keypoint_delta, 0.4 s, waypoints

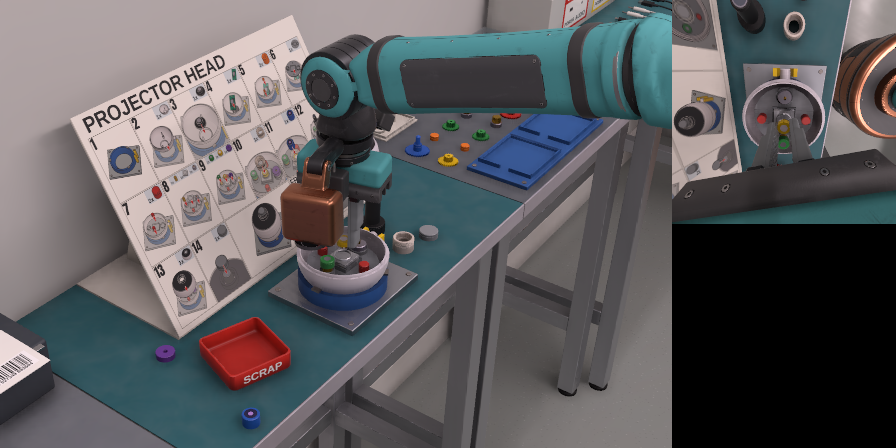R 14 714 1070, 0 100 0, 93 0 -37, 17. Camera 803, 0 55 84, 100 -1 0

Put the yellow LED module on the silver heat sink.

R500517500515499493484499506
